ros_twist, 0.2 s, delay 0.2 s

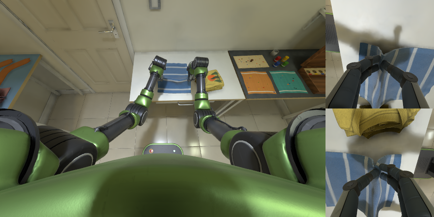R 685 -224 878, -1 0 -100, -99 -15 1, 0, tips 0 -10 146, 12 7 147, -12 6 147. L 686 18 878, -1 0 -100, 100 1 -1, 0, tips 0 11 145, 12 -5 146, -12 -7 146. Base. Head 0 66. Camera 95 -1 1602, 40 0 -91, 0 -100 0

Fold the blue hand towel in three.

right_twist: {linear: {x: -0.041, y: 0.018, z: 0.107}, angular: {x: 0.00, y: -0.03, z: 0.05}}
right_gripper: {position: 0.000}
right_thumb: {thumb_x: 0.000, thumb_y: 0.000, thumb_z: 0.000}
right_index: {index_x: 0.000, index_y: 0.000, index_z: 0.000}
right_middle: {middle_x: 0.000, middle_y: 0.000, middle_z: 0.000}
left_twist: {linear: {x: -0.041, y: 0.014, z: 0.107}, angular: {x: 0.00, y: -0.03, z: -0.01}}
left_gripper: {position: 0.000}
left_thumb: {thumb_x: 0.000, thumb_y: 0.000, thumb_z: 0.000}
left_index: {index_x: 0.000, index_y: 0.000, index_z: 0.000}
left_middle: {middle_x: 0.000, middle_y: 0.000, middle_z: 0.000}
cmd_vel: {linear: {x: 0.000, y: 0.000}, angular: {z: 0.00}}
head: {pan: 0.00, tilt: 0.00}
